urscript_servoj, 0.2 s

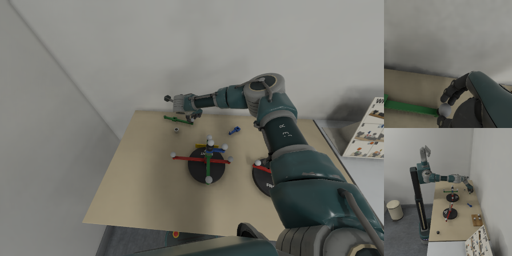R joints 88 18 -118 77 57 -74 117, 645 -84 46, 0 1 -100, 72 -69 0, 23, tips 15 26 124, 24 63 125, 6 66 125, -10 43 56, -22 41 51. Torso joints 795. Base. Head -8 52. Camera 129 -13 629, 61 -8 -79, -14 -99 0
servoj([1.5356, 0.3092, -2.0637, 1.3362, 0.9985, -1.2837, 2.0419])
rq_move(193)
set_thumb([0.015, 0.026, 0.124])
set_index([0.024, 0.063, 0.125])
set_middle([0.006, 0.066, 0.125])
set_ring([-0.010, 0.043, 0.056])
set_little([-0.022, 0.041, 0.051])
set_torso([0.795])
set_base([0.000, 0.000, 0.0000])
set_head([-0.1394, 0.9073])

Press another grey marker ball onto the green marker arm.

rq_move(145)
set_thumb([0.015, 0.018, 0.124])
set_index([0.024, 0.074, 0.125])
set_middle([0.006, 0.075, 0.125])
set_ring([-0.010, 0.041, 0.062])
set_little([-0.021, 0.040, 0.056])
set_base([0.000, 0.000, 0.0002])
set_head([-0.1383, 0.9071])
